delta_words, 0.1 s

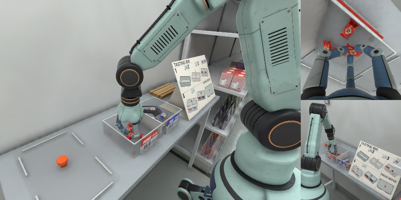R -44 368 419, 2 99 14, -58 12 -81, 20, tips 0 -16 145, 18 8 146, -17 8 146. Base. Camera 413, 4 47 88, 100 -8 0

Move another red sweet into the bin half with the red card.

R down 14 tipaway 0 close 14t500500500i495499498m506499498 B500500500
